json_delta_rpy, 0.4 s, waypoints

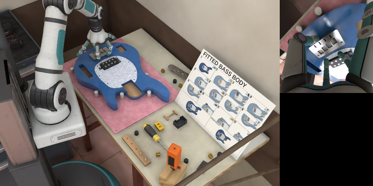R 361 454 75, 0 0 -100, 28 -96 0, 74, tips 0 -45 146, 113 -36 129, 27 36 147, -26 36 147, -109 -35 133. Base. Camera 107 -1004 1354, 21 64 -74, 94 -33 -2

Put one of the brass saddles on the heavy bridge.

{"arm": {"position": {"x": 60.6, "y": -36.3, "z": 28.3}, "rotation": {"roll": 0.0, "pitch": 0.0, "yaw": 21.8}, "thumb": {"thumb_x": 0.0, "thumb_y": -0.2, "thumb_z": 0.0}, "index": {"index_x": 0.6, "index_y": -0.4, "index_z": -0.2}, "middle": {"middle_x": 0.3, "middle_y": 0.6, "middle_z": -0.1}, "ring": {"ring_x": -0.2, "ring_y": 0.4, "ring_z": -0.1}, "little": {"little_x": -3.6, "little_y": -1.1, "little_z": -3.7}}, "base": {"forward": -0.3, "left": 0.0, "turn_left": 0.0}}
